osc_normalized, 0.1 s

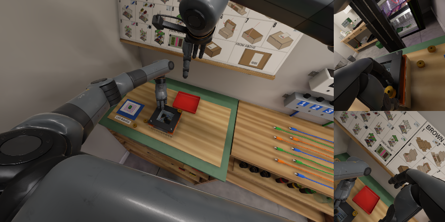R 503 50 453, 0 0 -100, 100 0 0, 96, tips 17 -13 122, 29 106 123, 6 107 125, -18 107 121. L 558 192 101, -1 0 -100, 91 42 -1, 35, tips 17 -21 123, 26 -73 125, 6 -73 125, -13 -40 67. Base. Head 16 56. Camera 119 20 713, 54 15 -83, 28 -96 0

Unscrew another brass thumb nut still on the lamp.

[0.000, 0.000, 0.000, 0.000, 0.000, 0.000, -1.00, 0.000, 0.000, 0.000, 0.000, 0.000, 0.000, 0.000, 0.000, 0.000, 0.000, 0.000, 0.000, 0.002, 0.001, -0.003, 0.000, 0.000, 0.000, 0.27, 0.000, 0.000, 0.000, 0.000, 0.000, 0.000, 0.000, 0.000, 0.000, 0.000, 0.000, 0.000, 0.000, 0.000, 0.000, 0.000, 0.000]
